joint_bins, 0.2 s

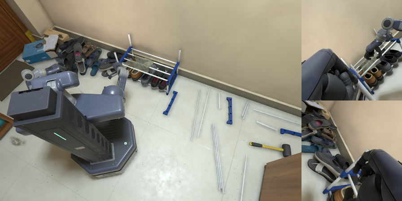R joints -32 19 51 106 20 -73 -39, 539 -199 374, 33 11 -94, 90 28 34, 18, tips 17 23 107, 17 70 108, 6 43 74, -10 41 66, -21 39 60. L joints 48 47 -30 112 91 -95 -21, 418 141 578, 13 -45 -88, -42 78 -46, 0, tips 21 -44 80, 17 -48 124, 6 -44 75, -10 -40 67, -22 -38 60. Torso joints 42. Base. Camera -473 -378 1586, 48 -4 -88, -18 -98 -5

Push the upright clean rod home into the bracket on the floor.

128 128 128 128 128 128 128 50 128 128 128 128 128 128 128 128 128 128 128 128 128 128 128 129 125 128 129 127 128 126 0 128 128 128 128 126 129 128 128 128 128 128 128 128 128 128 128 128 128 128
